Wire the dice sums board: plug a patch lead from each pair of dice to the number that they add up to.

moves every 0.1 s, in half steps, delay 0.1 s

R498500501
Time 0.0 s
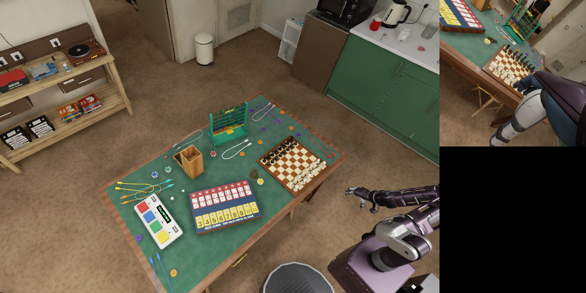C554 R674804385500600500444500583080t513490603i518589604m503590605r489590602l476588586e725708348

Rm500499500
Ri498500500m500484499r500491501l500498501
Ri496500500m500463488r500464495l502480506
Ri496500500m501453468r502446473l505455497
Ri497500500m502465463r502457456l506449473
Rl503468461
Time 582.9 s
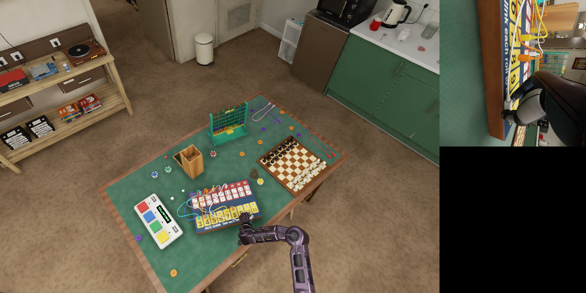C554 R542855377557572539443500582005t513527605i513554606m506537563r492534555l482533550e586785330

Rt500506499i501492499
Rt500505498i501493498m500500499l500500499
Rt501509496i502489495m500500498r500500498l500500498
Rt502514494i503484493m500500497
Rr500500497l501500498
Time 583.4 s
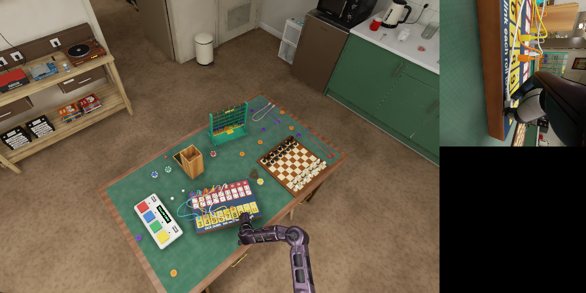C554 R542855377557572539443500582001t513530605i513552606m506537562r492534555l482533550e586785330

Rm500500497l501500498
Rt501513495r500500498
Rm500500497r500500498l500500498
hold
R499496498m500500497r499500498l500500498
R501472498
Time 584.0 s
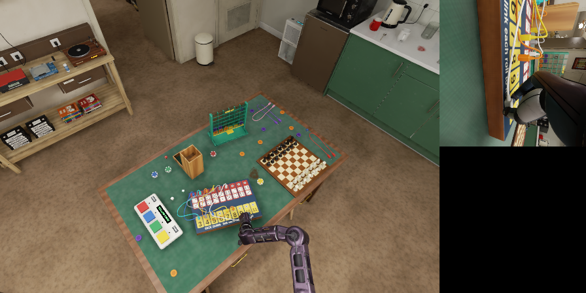C554 R542855377557572539443500582000t513531604i513551605m506537557r492534551l483533546e586785330

R499444498501502502500m500500498r500500498l500501498
R494414502500504508500t501510497i501490497m500500498r500501498
R488404507500508515500t501506498i501494498m500501498
R479400516498512525500m500501500l500501500e514452490
R475406521496516532500r500501500
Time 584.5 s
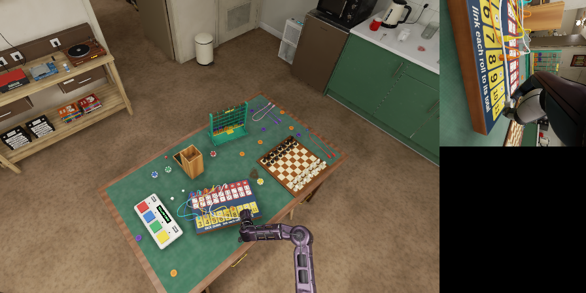C554 R541842378555575538445498584001t513530604i513551605m506537554r492534548l482534544e590778329

R473408524495518536500m500500501
R473410524496518538500
R473410524498518538500e499458488
R473410522498518538500e493456488
R473408522498518538500e491464490
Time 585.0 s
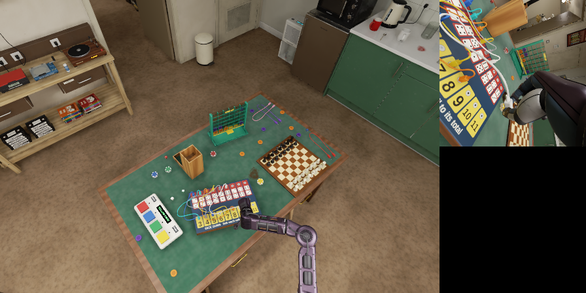C554 R534819384533590528462486591001t513530604i513551605m506538554r492535548l482534544e590767326

R473410522498518538500e492474492
R473416524498518538500
R473420524498518538500
R477432523498518538500
R481444524498518538500
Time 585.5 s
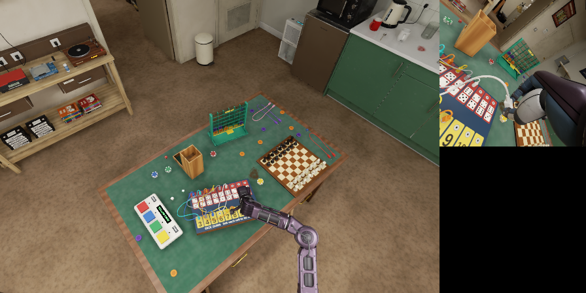C554 R527800389509597522480480596001t513530604i513551605m506538554r492535548l482534544e588763325

R486460525498518538500
R486470525496518538500
R488476526498518538500
R488476526498520538500
R488478524498520538500t502507498m500500501r500500501
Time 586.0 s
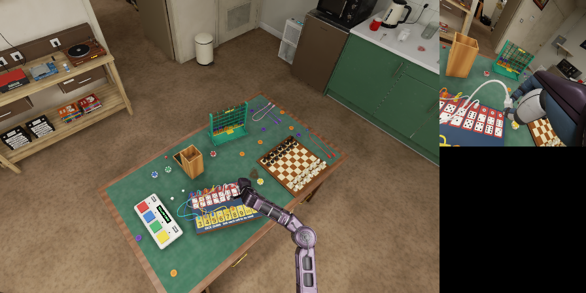C554 R522791396482596520501480598001t513530604i513551605m506538554r492535548l482534544e586764325

R486478525498518538500
R487484522498518538500t503509497i501493498
R489494522498518538500t502508498
R492528517498518538500t501507498i500494499m500500499r500500499
R493564512497516536500
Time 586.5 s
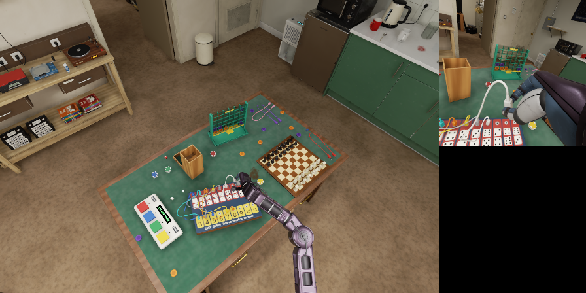C554 R519787402456587522522487597001t514530604i513551605m506538555r492535549l482534544e584767326

R498600507498516532500t501507498i501493498
R501614502497514528500m499500501e532558510
R505620497498512523500
R511622495497514521500i501494498
R536612496500522516500
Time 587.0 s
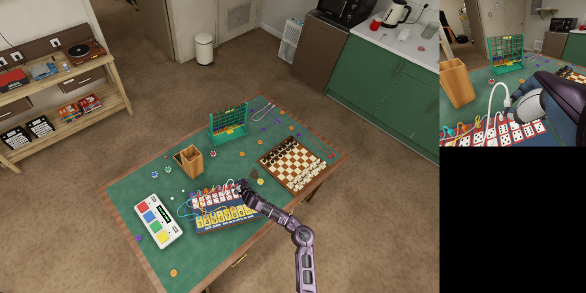C554 R518808404439574527536496593001t514530604i513551605m505538555r492535548l482534544e591779329

R562598500501530510500
R583582501500536506500e542540495
R589572499499538502500e538528494
R583566492500536500500
R573560485499532498500
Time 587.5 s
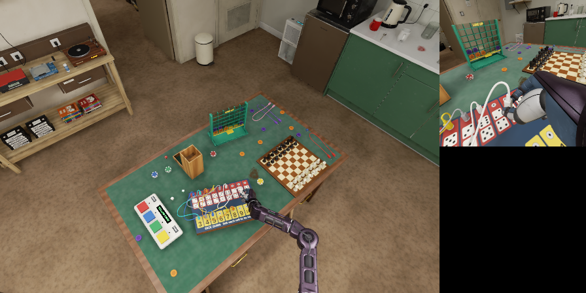C554 R533831405440569541557501582001t514530604i513551605m505538555r492535548l482534544e599791329

R558550478500526500500
R547542473500520500500
R537536469500516500500
R532532473499514498500t500507498r500500501
R520522480
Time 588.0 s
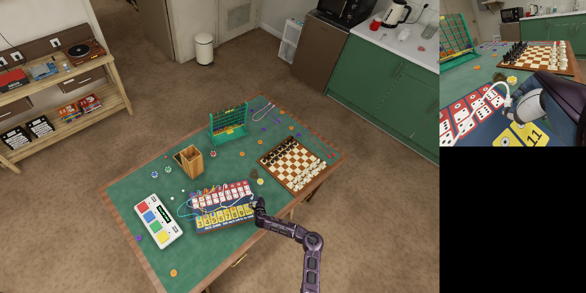C554 R547843401450569552573501569001t514530604i513551605m505538555r492535548l482534544e607797327

R508508492
hold
hold
R499500498503500497500
R499504496506500492500
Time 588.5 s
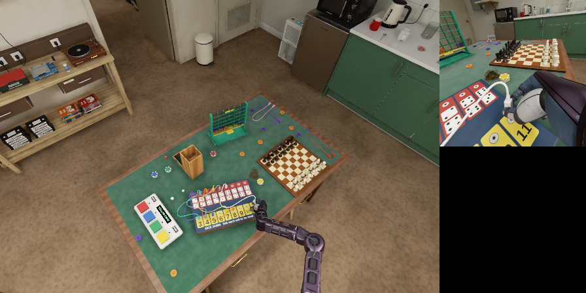C554 R550846399453570554575500566001t513530604i513551605m505538555r492535549l482534544e608798326

R497506495508500490500
R497506495508500490500
R497504497510502489500
R497506497510502489500
R497506497510500489500e488502503
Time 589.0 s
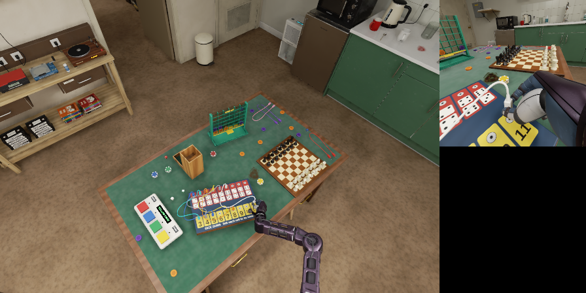C554 R550848398459570559575490565001t513530604i513551605m505538555r492535549l482534544e606800327

R499506496508500490500
R499504498506500490500
R499506496504500493500
R499508498
R499508498
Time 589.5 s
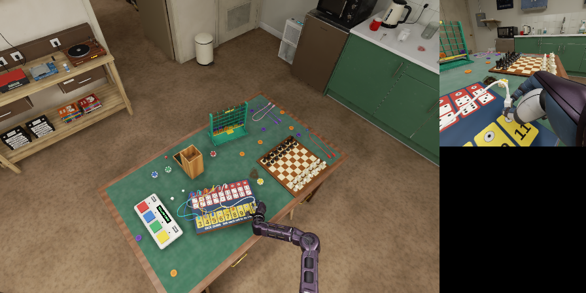C554 R550849398464569562574482564001t513530604i513551605m505538555r492535549l482534544e604800327

R499508498
R499508498
hold
Rt500507498i501492498
Rt499508497i501491497m500500499r499501499
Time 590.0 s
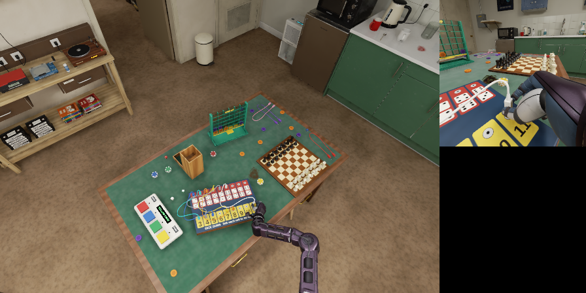C554 R550851398464569562574481564001t514530604i513551605m505538555r492535549l482534544e603802327

Rt500510497i502489497
Rt500511496i502488496m500500498r500501498l500500499
R498502499t501518493i503482493r500500499
R498504499499500502500t501524489i504476489
R499506498497500503500
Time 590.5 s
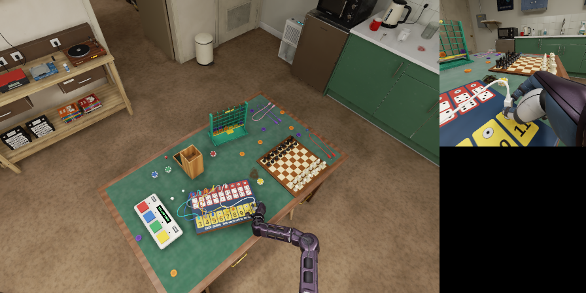C554 R550851398464569562574481564000t514531604i513550605m505538553r492536548l482535543e603802327

R499508498495500505500
R499508498495500503500i504476488r500501499l500501500
R499510498495500503500
R499512498495500503500
R499510498
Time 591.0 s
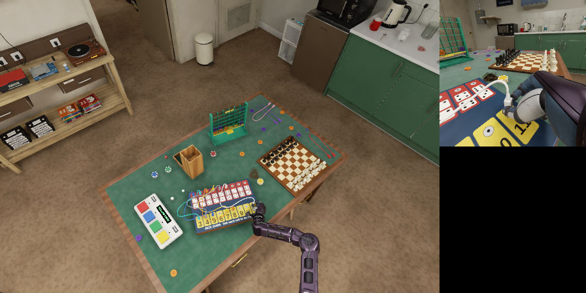C554 R550852398462570560575485565000t514532604i514550605m505538553r491536547l482535543e604802327

R499514498497500503500
R497518497
R497520497
hold
hold
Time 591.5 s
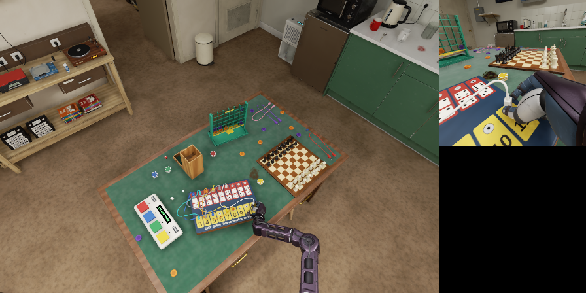C554 R549853398460569560575488565000t514532604i515551605m505538553r491537547l481535543e604803327

hold
R500506500t500519492i502478490
R501500502t500513495i501484494
R501498502t500505498i500494498
Rt500499500i500501500
Rt500498500i500503500
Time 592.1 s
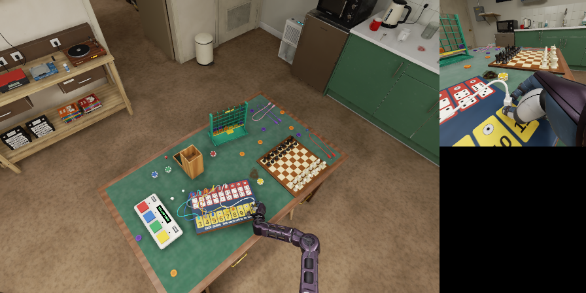C554 R550853398460570559575488565001t514531604i514551605m505538553r491537547l481535543e604802327

Rt500496500i501505500
hold
Ri500501500
Rt499497500m500499503r500500501l500500501
Rt499497500i498499500m500499506r500498505l501498503
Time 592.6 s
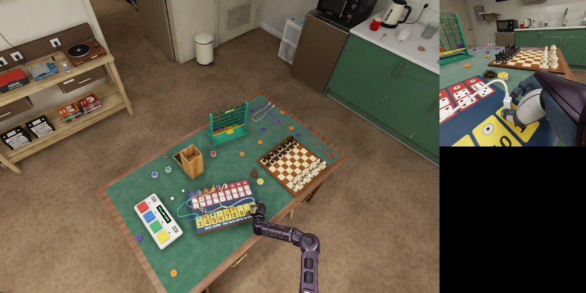C554 R550853398460570559575488565007t514527604i515556605m505537553r491537547l481535543e604802327

R499490498499500504500i498500500m500499506r500499503l500499503
R500482500496500507500t499498500m500500505r500498505l501498504
R502476499494500510500m500500502r500500503l500500503e512482499
R502478499492500510500m500500502r500500502
R504478499492500510500m500500502r500500502l500500501
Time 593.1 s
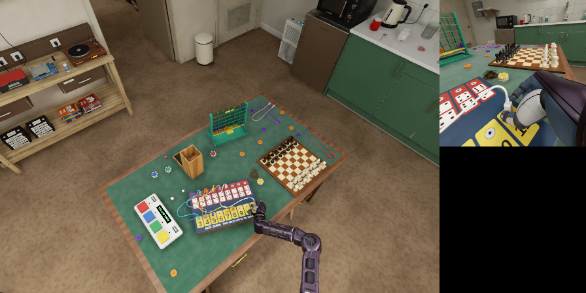C554 R550850398456570557575494565009t513524604i513555605m505536560r492535553l482534548e606800326

R502480499494500510500l500500501
R499484498
R499490498499500502500
Rr500499501
Rt499504500i500495500l501499501
